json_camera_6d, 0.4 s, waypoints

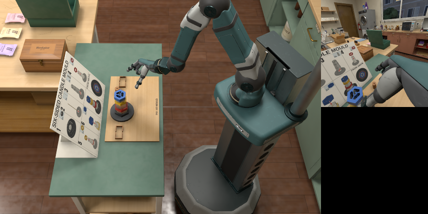R -124 -133 1525, -65 64 40, -40 -74 54, 65, tips 15 -7 124, 15 101 125, 6 44 74. Base. Camera 1418, 2 -57 -82
{"arm": {"position": [-0.124, -0.133, 1.525], "rotation": [-0.645, -0.197, -0.739, -0.397, -0.739, 0.544], "gripper": 0.065, "thumb": [0.015, -0.007, 0.124], "index": [0.015, 0.101, 0.125], "middle": [0.006, 0.044, 0.074]}, "base": [0.000, 0.000, 0.000]}

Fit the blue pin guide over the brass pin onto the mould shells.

{"arm": {"position": [-0.121, -0.140, 1.522], "rotation": [-0.647, -0.201, -0.736, -0.391, -0.741, 0.546], "gripper": 0.065, "thumb": [0.016, -0.008, 0.125], "index": [0.015, 0.101, 0.126], "middle": [0.006, 0.044, 0.073]}, "base": [0.000, 0.000, 0.000]}
